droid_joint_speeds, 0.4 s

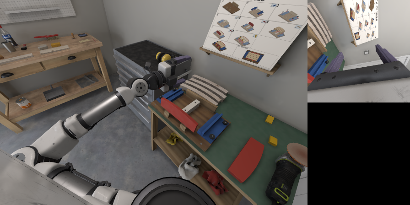R joints -99 85 79 129 59 13 118, 722 82 400, 81 -59 0, 0 0 100, 98. Torso joints 671. Base. Head 22 45. Camera 245 30 665, 66 27 -71, 37 -93 0

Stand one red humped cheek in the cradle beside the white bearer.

[0.05, -0.02, 0.07, -0.02, 0.03, -0.05, 0.03, 0.11, -0.003, 0.000, 0.000, 0.000, 0.00, 0.00]
